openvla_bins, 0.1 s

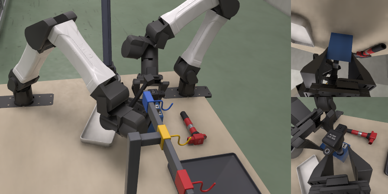R 18 31 944, 50 7 87, 77 43 -48, 46. L 10 29 1034, 0 99 -14, 99 1 10, 62. Camera 685, 7 -80 -59

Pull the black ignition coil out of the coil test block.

128 128 128 128 128 128 127 128 128 128 128 128 128 178
